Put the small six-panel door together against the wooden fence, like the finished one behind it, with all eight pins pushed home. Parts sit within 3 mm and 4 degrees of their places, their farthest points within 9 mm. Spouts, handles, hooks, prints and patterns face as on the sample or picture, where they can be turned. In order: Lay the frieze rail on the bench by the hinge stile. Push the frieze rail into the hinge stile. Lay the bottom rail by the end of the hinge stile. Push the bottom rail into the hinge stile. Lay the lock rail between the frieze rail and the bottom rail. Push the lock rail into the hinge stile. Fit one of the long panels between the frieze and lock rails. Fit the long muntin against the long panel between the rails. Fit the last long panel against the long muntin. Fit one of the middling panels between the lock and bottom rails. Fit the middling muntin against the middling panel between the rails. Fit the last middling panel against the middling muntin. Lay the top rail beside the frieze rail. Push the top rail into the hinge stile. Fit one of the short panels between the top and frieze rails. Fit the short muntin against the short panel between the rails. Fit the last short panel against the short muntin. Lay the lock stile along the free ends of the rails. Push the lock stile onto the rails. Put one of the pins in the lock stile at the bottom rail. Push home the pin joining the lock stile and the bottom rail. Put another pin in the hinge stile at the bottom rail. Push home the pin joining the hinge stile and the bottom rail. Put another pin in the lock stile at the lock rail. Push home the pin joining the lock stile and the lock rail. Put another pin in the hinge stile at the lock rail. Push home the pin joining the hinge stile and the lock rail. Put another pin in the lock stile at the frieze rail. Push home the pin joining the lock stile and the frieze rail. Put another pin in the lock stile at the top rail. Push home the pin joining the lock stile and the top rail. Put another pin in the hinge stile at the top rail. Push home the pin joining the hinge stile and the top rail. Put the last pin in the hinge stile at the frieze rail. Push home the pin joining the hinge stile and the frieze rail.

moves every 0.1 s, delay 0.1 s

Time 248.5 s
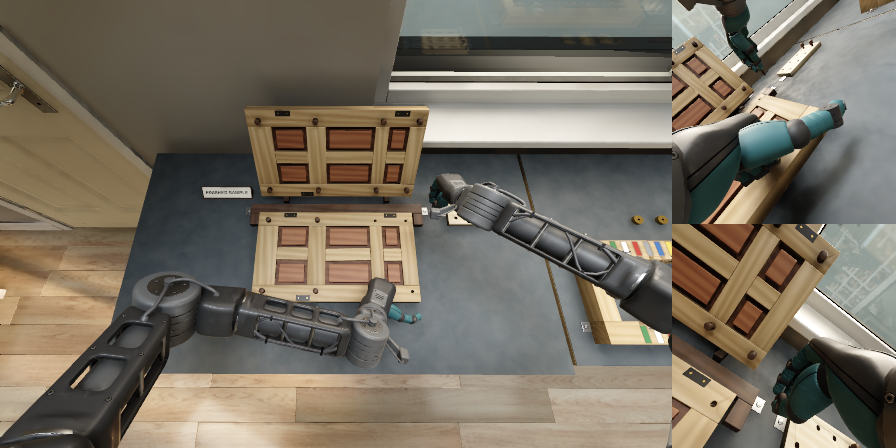C568 R563675334500600500501500600005t515534624i523553625m506556626r490543556e623598246 L526693273501600503459503409000t609459566i520458564m505460559r490462558e426627262 E500569

R444501488t499507498m500494498e476515520 L499507493m500498507
R447501488e474516519 L501504496m503500509
R452502489e473516517 L503500499m503500509
R462505492m500494497 L503493501m503501507e502495505
R475510496 L501483502m503502503e500492508
